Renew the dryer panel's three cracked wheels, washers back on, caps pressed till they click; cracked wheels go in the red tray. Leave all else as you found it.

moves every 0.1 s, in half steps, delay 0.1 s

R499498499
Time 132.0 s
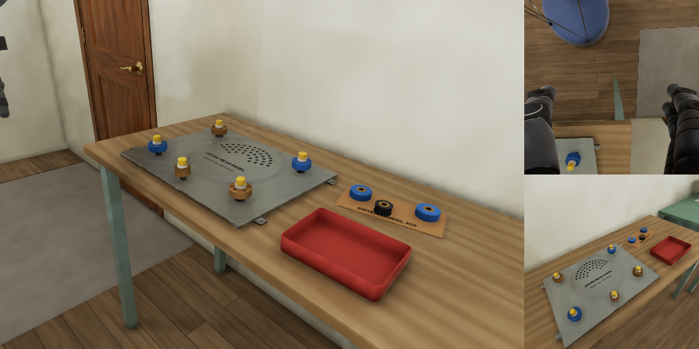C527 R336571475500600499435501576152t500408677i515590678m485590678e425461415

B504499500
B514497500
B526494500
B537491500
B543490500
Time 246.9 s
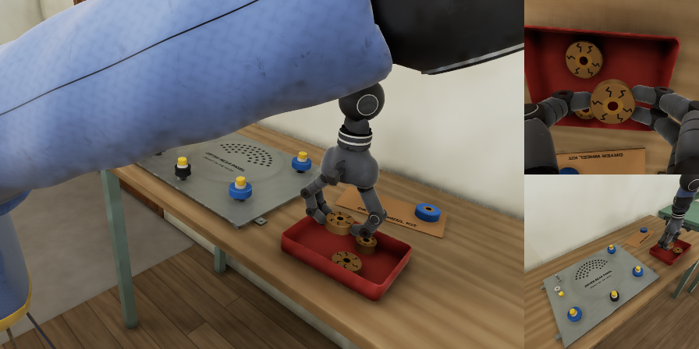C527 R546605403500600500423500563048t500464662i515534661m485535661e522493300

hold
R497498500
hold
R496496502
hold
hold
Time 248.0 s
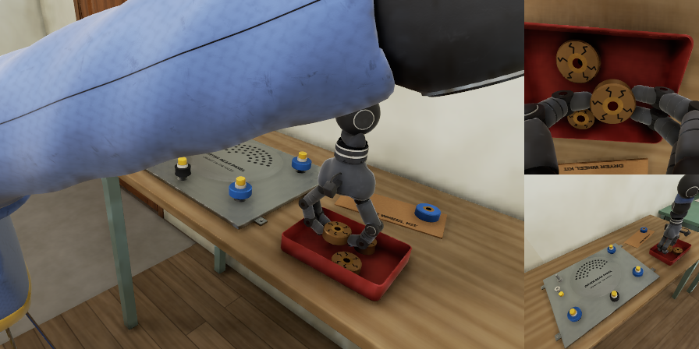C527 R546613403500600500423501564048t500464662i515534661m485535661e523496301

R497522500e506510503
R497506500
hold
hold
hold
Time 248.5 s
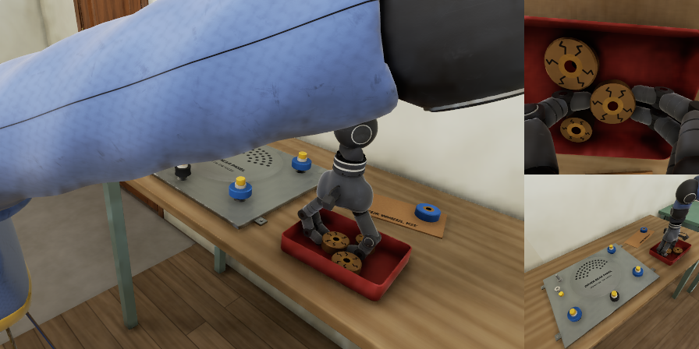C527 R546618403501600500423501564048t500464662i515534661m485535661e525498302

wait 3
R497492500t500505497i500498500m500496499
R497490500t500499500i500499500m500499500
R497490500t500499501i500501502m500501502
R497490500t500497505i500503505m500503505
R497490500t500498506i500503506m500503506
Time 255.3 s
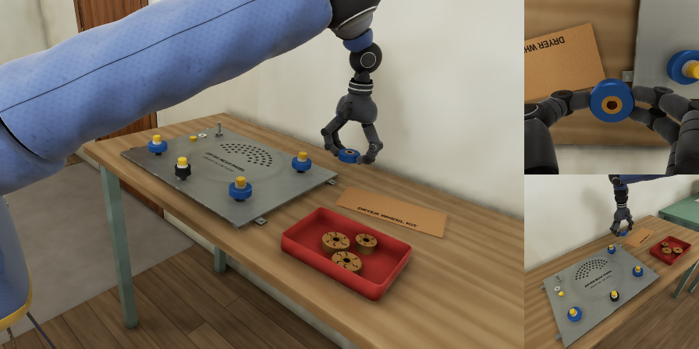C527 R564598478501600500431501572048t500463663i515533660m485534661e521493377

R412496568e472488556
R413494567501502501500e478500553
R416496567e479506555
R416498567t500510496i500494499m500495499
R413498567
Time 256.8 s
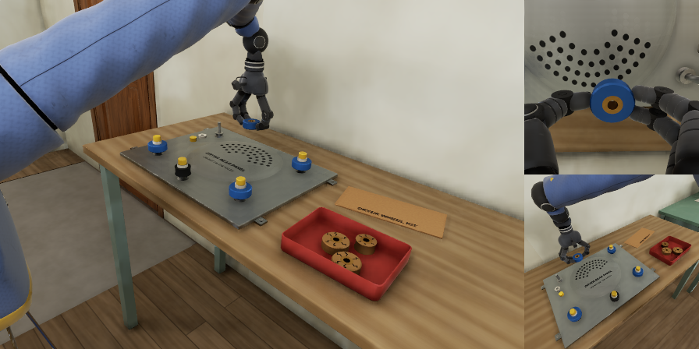C527 R496598534500600500433500574048t500464662i515534661m485534661e491489425

R415498565e436516569
R415500565e434520567
R422504561e438526560
R444512543e456526544
R468518522
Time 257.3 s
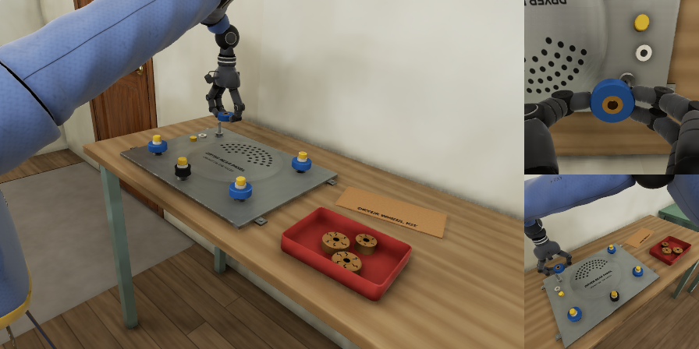C527 R473598552500600499434500575048t500464662i515534661m485534661e474493442

R489512509
hold
hold
hold
hold
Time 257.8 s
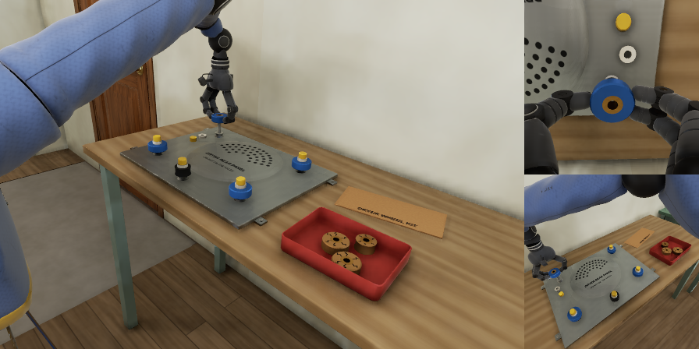C527 R469602555500600500434500575048t500464662i515534661m485534661e471496445

hold
R498498496
hold
hold
hold
R499498499500502500500
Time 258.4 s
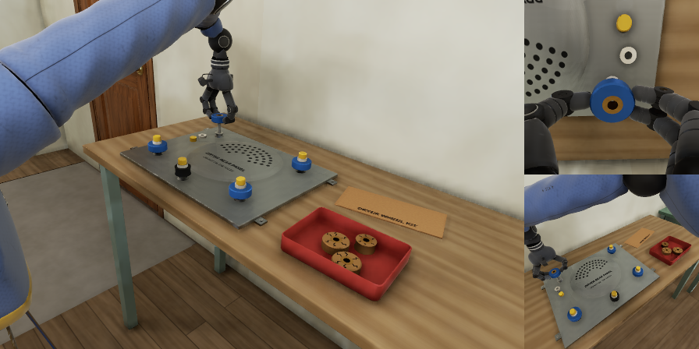C527 R469602555500600500434500575048t500464662i515534661m485534661e471496445

R497500500
R497504500
R499506499
R499508499
R499510499
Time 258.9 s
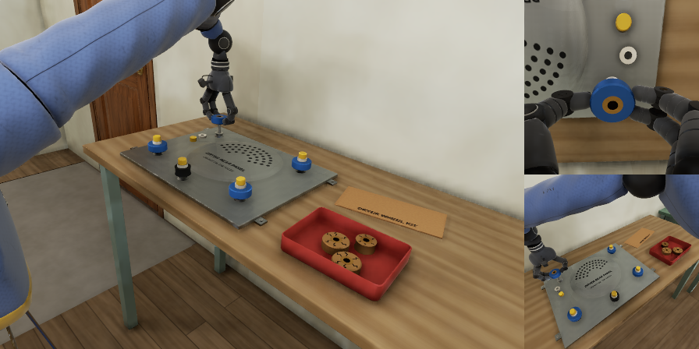C527 R469603555500600500434500575048t500464662i515534661m485534661e472497445

R499510499
R499508499
R499508499
R499510499
R499510499
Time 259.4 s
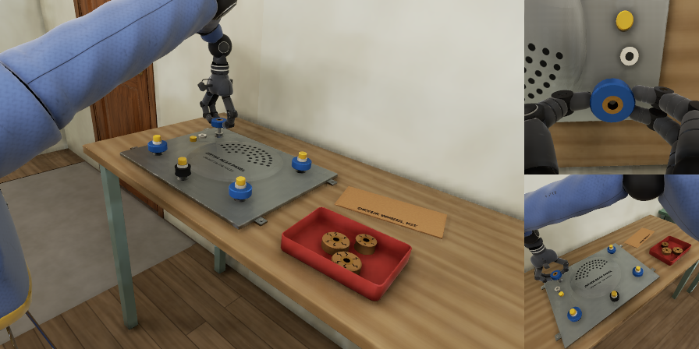C527 R469606555500600500434500575048t500464662i515534661m485534661e473498446

R499510499
R500508500
R500508500
R499508499
R499510499
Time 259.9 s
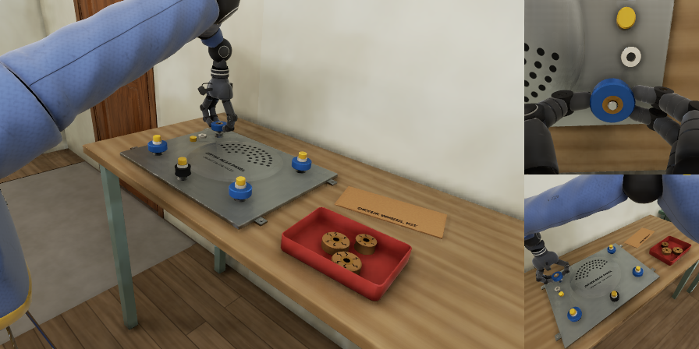C527 R469609555500600500434500575048t500464662i515534661m485534661e473500446

R500510500
R500508500
R499506499
R499504499
hold
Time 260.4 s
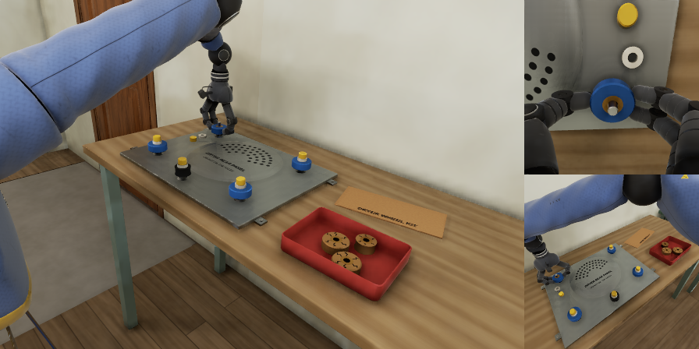C527 R469612555500600500434500575048t500464662i515534661m485534661e474502446

hold
hold
R500496500t500506498i500496499m500497500
R500494500t500501500i500499500m500499500
R499490499t500499501i500501502m500501502
R499490499t500498503i500502504m500502504
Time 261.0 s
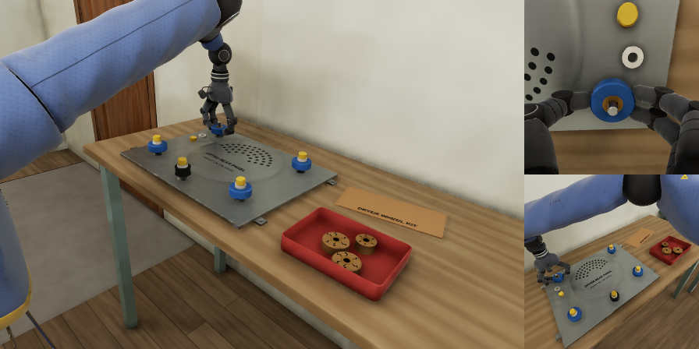C527 R469612555500600500434500575049t500464662i515535661m485535662e474502446

R499490499t500496506i500503506m500503506
R497488500t500496506i500503506m500503506
R497478500
R499466499t500503498i500496493m500496493
R499452499t500515489i500489491m500489491e484476499
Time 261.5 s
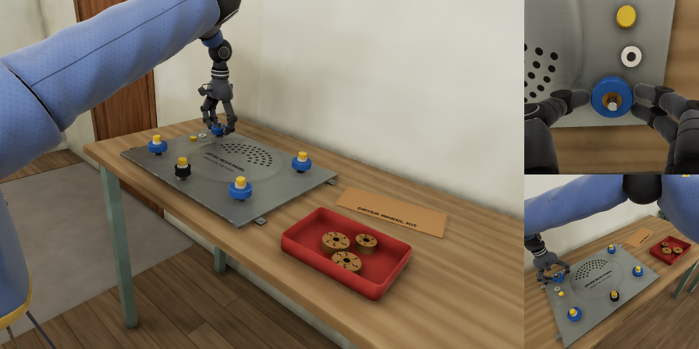C527 R469609555500600500434500575058t500458669i515539668m485539669e474500446

R491448497t500514490i500489493
R458464486t500508492i500491497m500491497
R430490476
R431520474t500499499i500497500
R450544481500500500500t500501500
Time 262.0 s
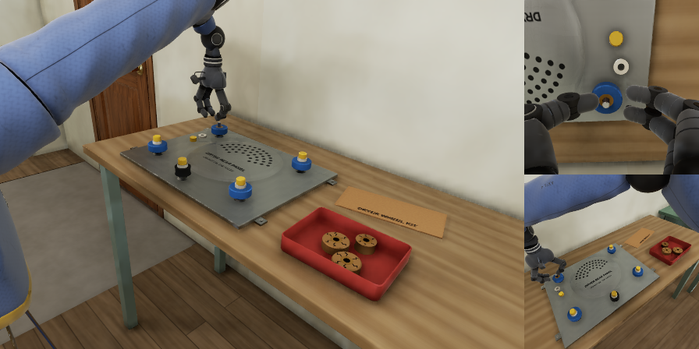C527 R462600552500600500434500575032t500472658i515526660m485527660e472494443

R473546491t500495503
R491534497t500502501e503520508
R496516499
R497502497t500504499
hold
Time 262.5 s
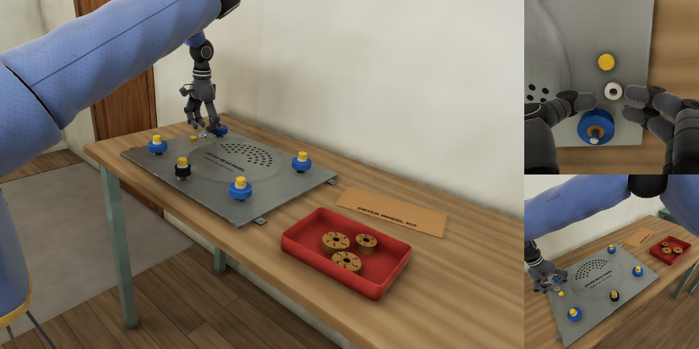C527 R455610550500600500434500575031t500471659i515525660m485525660e475498444

hold
R497516500
R497530500
R497532500
R499522499t500504500i500496500m500496500
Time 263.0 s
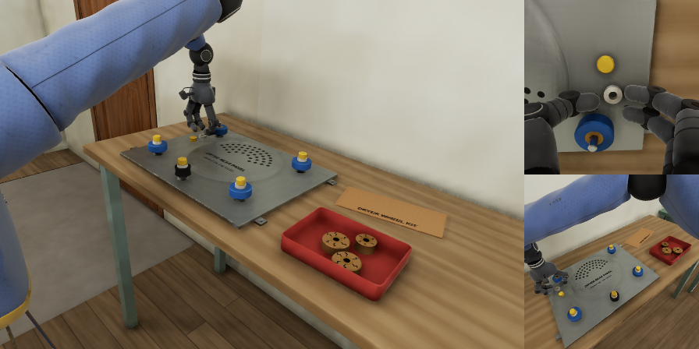C527 R455613550500600500434500575029t500473659i515525660m485525660e475500445

R499512499t500507500i500493500m500493500
R499506499t500502499i500498499m500499500
Rt500501500i500497500m500498500
Rt500502500i500495500m500495500
Ri500496501m500496501
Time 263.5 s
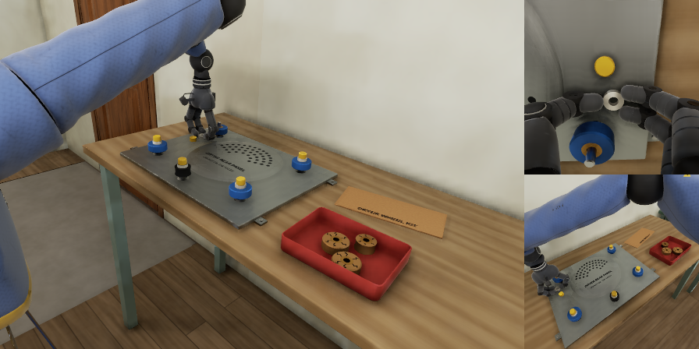C527 R455617550500600500434500575021t500477658i515521659m485521660e476502445

Rt500504500i500495500m500495500
Rt500500499i500499499m500500499
Rt500503498i500497498m500497498
Rt500506496i500495497m500495497
Rt500507496i500494497m500494497
R499496499t500508497i500493498
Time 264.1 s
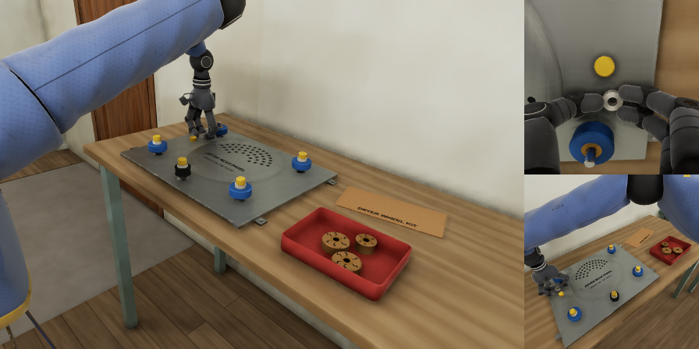C527 R455617550500600500434500575016t500479658i515517659m485518659e476502445

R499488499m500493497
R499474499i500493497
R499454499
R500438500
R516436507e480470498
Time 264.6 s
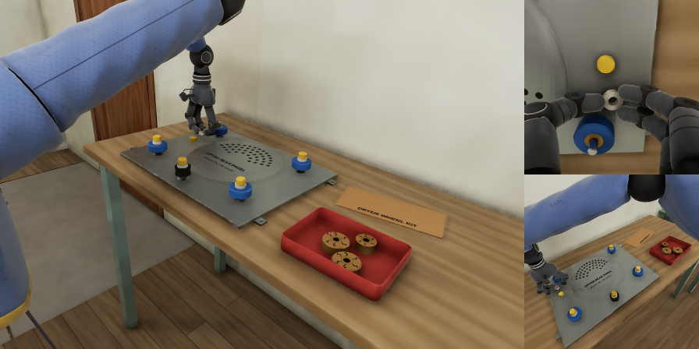C527 R455612550500600500434500575015t500480658i515517660m485518660e476499444

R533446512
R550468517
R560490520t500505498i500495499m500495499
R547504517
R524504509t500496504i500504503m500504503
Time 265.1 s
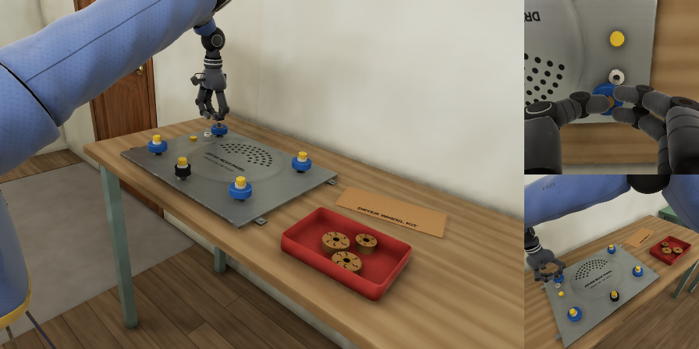C527 R466601553500600500434500575001t500487655i515511657m485511657e472495444

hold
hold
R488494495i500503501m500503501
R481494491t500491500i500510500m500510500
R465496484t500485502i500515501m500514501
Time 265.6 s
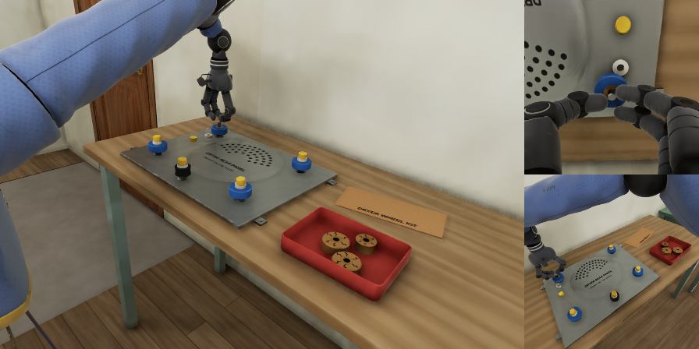C527 R468602554500600500434500575008t500483659i515514660m485515660e472496445

R454502479t500487501i500513500
R461512483
R474524490t500498499m500503500
R488532495
R496532499
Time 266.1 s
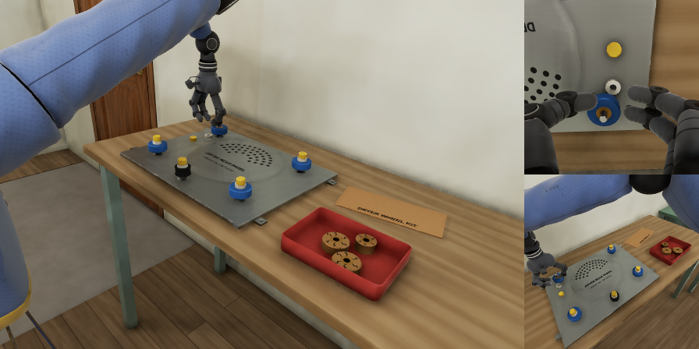C527 R460604550500600500434500575036t500469659i515529660m485528660e475496443

R499520499
hold
hold
hold
R499516501t500501500i500499500m500499500
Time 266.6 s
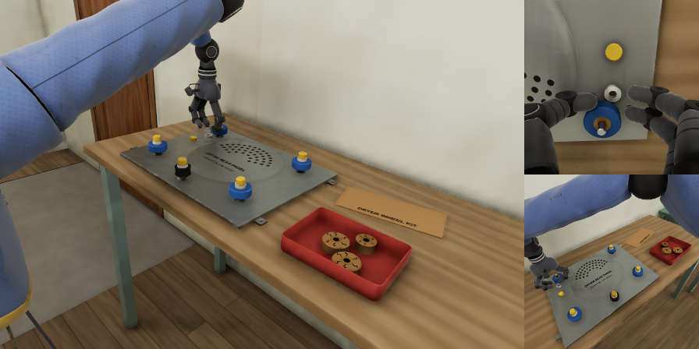C527 R460609550500600500434500575037t500469659i515529660m485529660e476499444

R499532501
R499534501e500520508
R497524500t500505500i500496500m500496500
R496512499t500512500i500488500m500488500
R497506497m500488500
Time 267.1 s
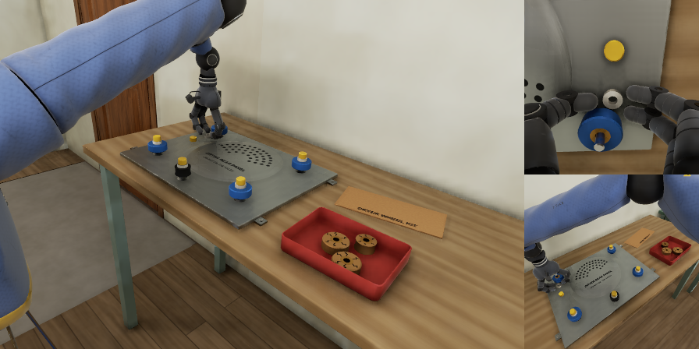C527 R460616551500600500434500575034t500471659i515528660m485527660e476502445

R499502499t500509500i500494500m500495500
Rt500495500i500495500
Rt500498498i500499499m500496498
Rt500501497i500497498m500493497
Rt500506496i500496497m500492497
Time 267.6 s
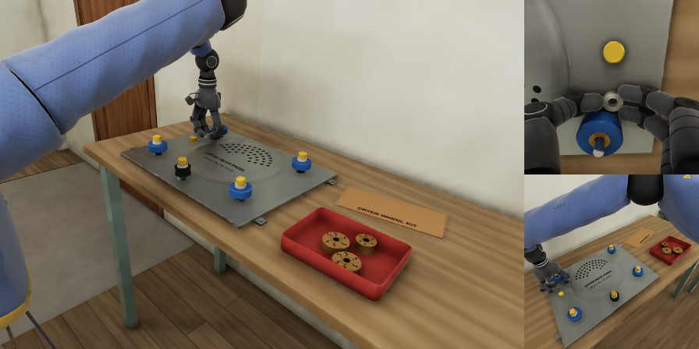C527 R460617550500600500434500575018t500477659i515516660m485520660e477503445

hold
Rt500507497i500495498m500492497
Rt500507498
Rt500505499i500496499m500493498
R493494496
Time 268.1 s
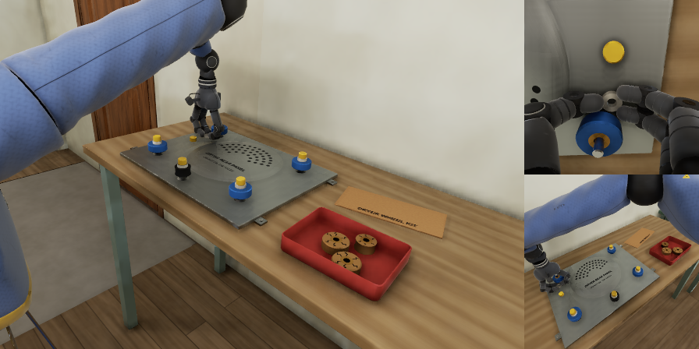C527 R460617551500600500434500575015t500479657i515515659m485518660e477503445

R486490495t500506498i500495498m500492497
R484486493t500505498i500496498m500493497
R484480493t500504499m500494497
R488472495
R491466497
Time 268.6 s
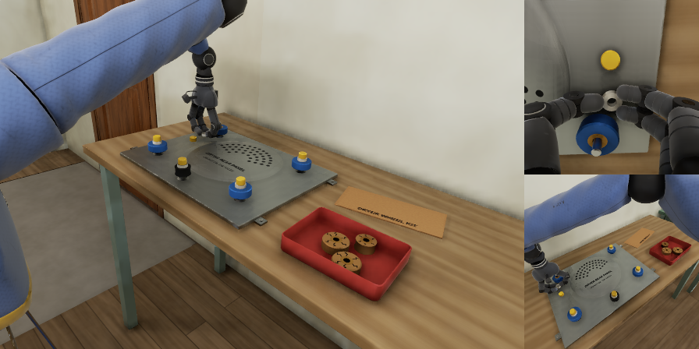C527 R457614549500600500434500575015t500479658i515515659m485517661e477501444

R496462499
R500460500
R514456505
R530456512
R547472520
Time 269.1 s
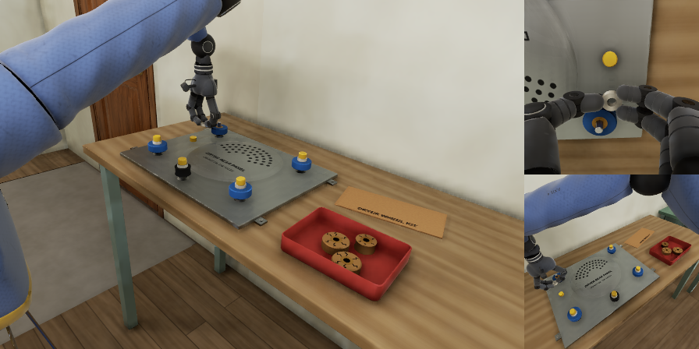C527 R458604550500600500434500575015t500479658i515515659m485517661e475496443

R555490524e482508516
R543504518
R524504509
R509502503
hold
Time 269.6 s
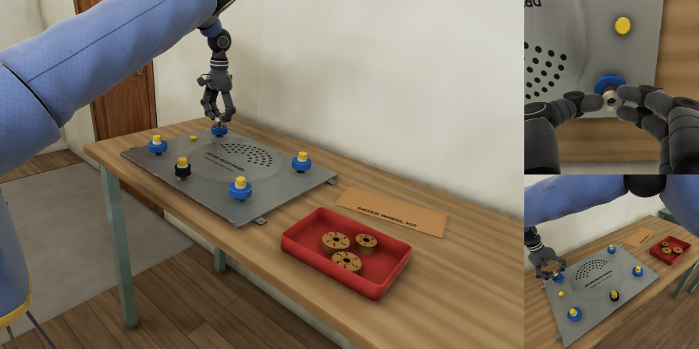C527 R469602554500600500434500575015t500479658i515515659m485517661e472496445

hold
hold
R497502500
R494504500
R496508499
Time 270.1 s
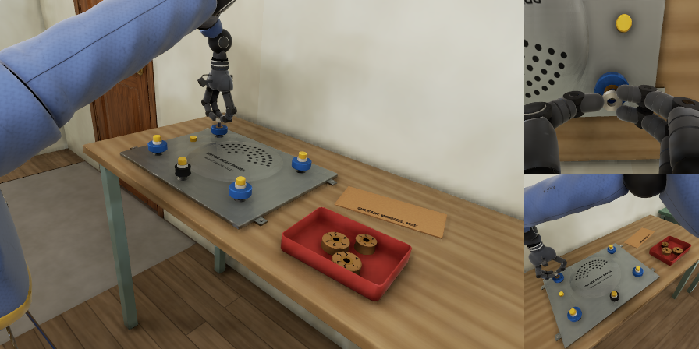C527 R469602555500600500434500575015t500479658i515515659m485517661e472497445

R496508499
R499510499
R499510499i500495498m500493496
R499510499i500496498m500494496
R497510500
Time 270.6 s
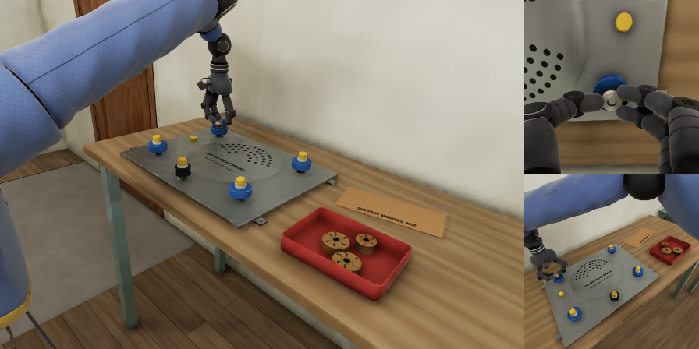C527 R469605555500600500434500575015t500479658i515515659m485517661e473498445

R499510501t500504499
R499506499
R499502499m500494497
hold
Rt500505498
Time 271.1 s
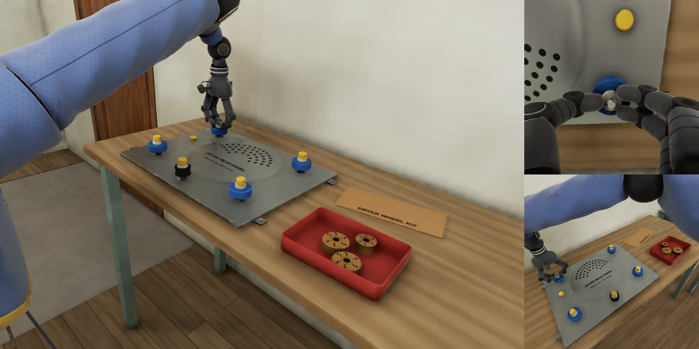C527 R469608555500600500434500575015t500478659i515515659m485517660e474500446

Rt500506497i500495497m500493496
R499498499t500504498i500497498m500496498
R499496499t500501500i500499500m500499500
Rt500499500i500501500m500501500
Rt500497500i500503500m500503500
R499494499t500496500i500504500m500504500
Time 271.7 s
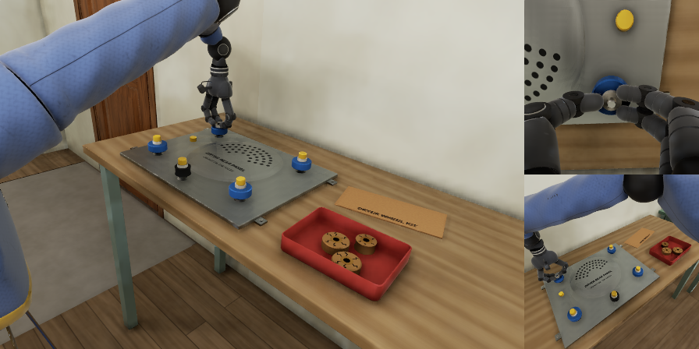C527 R469607555500600500434500575016t500478659i515515659m485518660e474500446

R497488500t500494500i500508500m500507500
R497480500t500499500i500505501m500504500
R497474500t500501500m500502500
R487474491
R461482472i500501500
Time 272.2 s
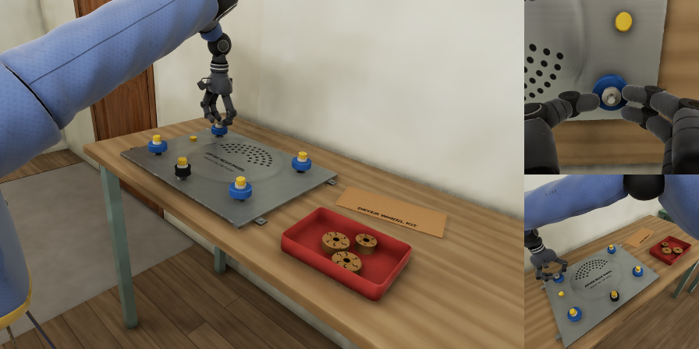C527 R469604555500600500434500575026t500474659i515522660m485523660e473498445

R439490454t500501500e519478474
R424496443e510462471
R423504445500498500500e506466476
R438520456e511494488
R461532472e513514498
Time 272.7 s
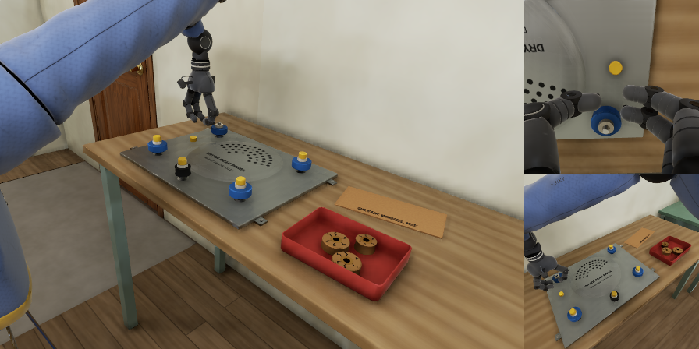C527 R453602543501600501434500575025t500475659i515523660m485523660e476489438

R483536489
R494526497
hold
R499500499
hold
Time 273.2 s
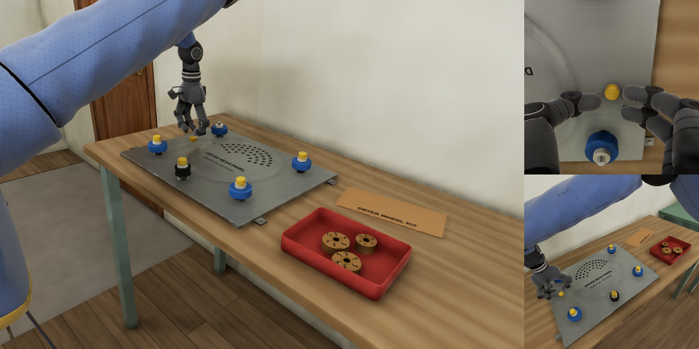C527 R449610540500600500434500575025t500476659i515523660m485523660e478492438

hold
R500514497
R501526496
R500528497
R499520499t500504500i500496500m500496500
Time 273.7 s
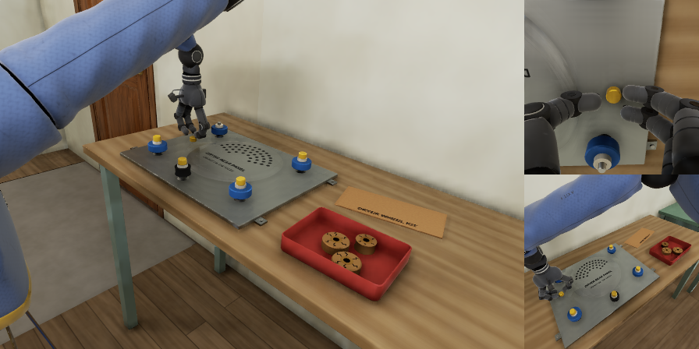C527 R449613539500600500434500575025t500476659i515523660m485523660e479494438

R496512499t500505500i500495500m500495500
R496506499m500495500
Rt500503500i500495500m500495500
Rt500503500i500495500m500495500
Rt500499500
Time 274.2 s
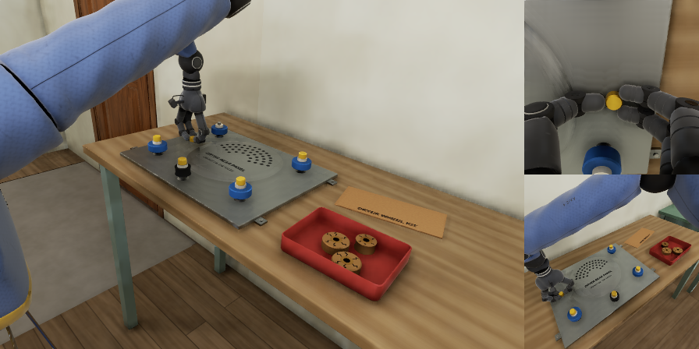C527 R449616539500600500434500575015t500480659i515518660m485518660e480496439

Rt500501498i500499499m500498498
Rt500504496i500497497m500497497
Rt500508496i500496497m500495497
R499496499
R499486499t500507498i500494498m500494498
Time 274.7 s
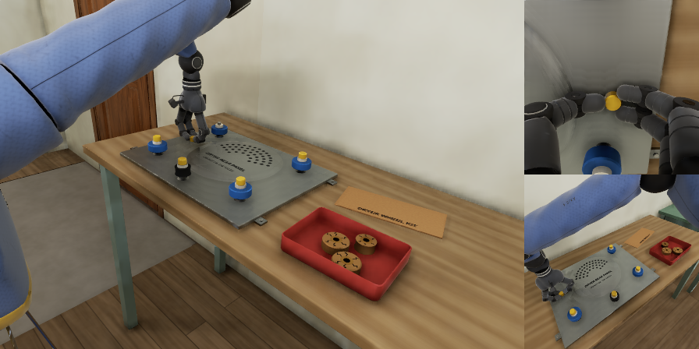C527 R449616539500600500434500575012t500481657i515516659m485516659e480496439

R499474499
R497456500m500493497
R500444503t500507497i500493497e487472493
R515440511e481470496
R531446523e480480504
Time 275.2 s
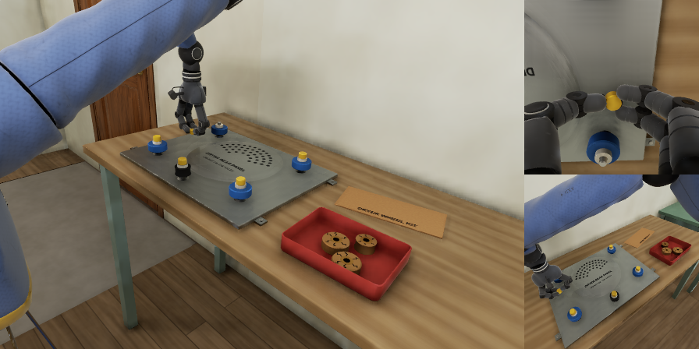C527 R449608539500600500434500575011t500482658i515515660m485516660e479492437

R549466538e478498515
R563490547e477516528
R565500547e476524532
R558500543e476524532
R542502531e482522525
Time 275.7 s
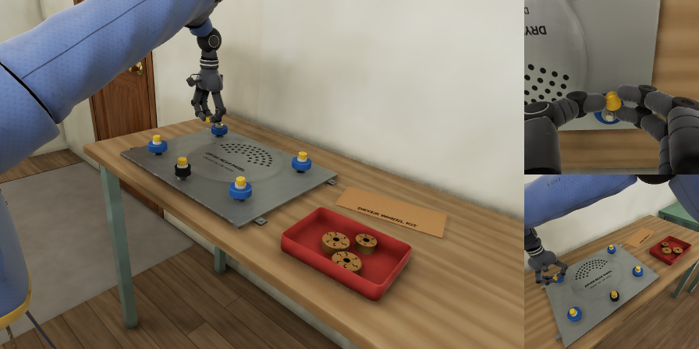C527 R463601549499600500434500575011t500482658i515515660m485516660e473491441

R523504516
R510502507
hold
hold
hold
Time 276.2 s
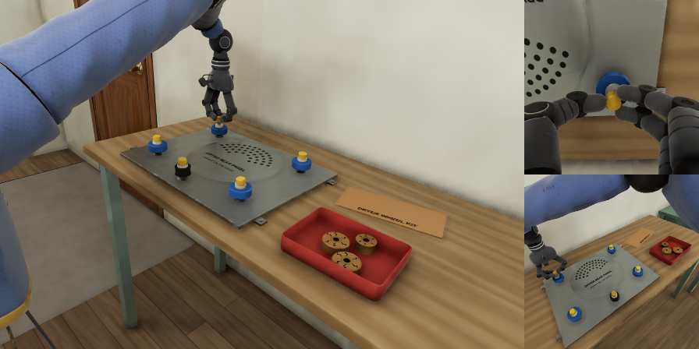C527 R470602554500600500434500575011t500482658i515515660m485516660e471493444

R496500499
R494502500500502500500
R494504500
R496506499
R497510497
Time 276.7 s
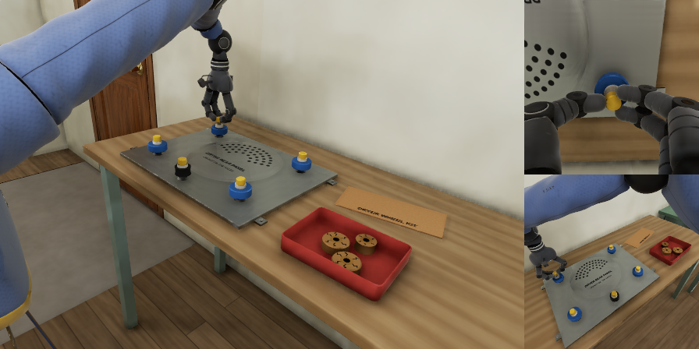C527 R469603554500600500434500575011t500482658i515515660m485516660e471494444

R499510499
R499510499
R497506500
hold
hold
